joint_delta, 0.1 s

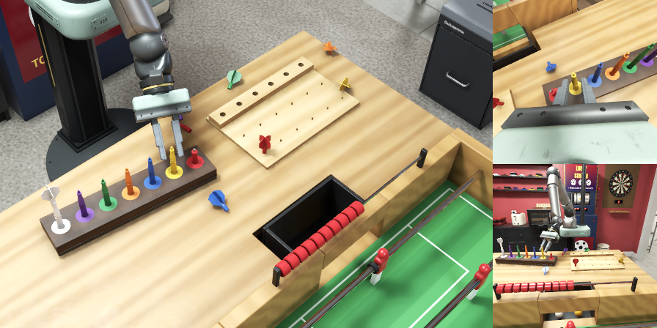R joints 32 39 20 122 31 -34 -30, 604 -182 82, 68 -35 -65, -45 -89 0, 24. Torso joints 518. Base. Camera 1377 -716 1130, -47 45 -76, 68 73 1

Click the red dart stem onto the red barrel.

R508467512520518513523500 B500500500
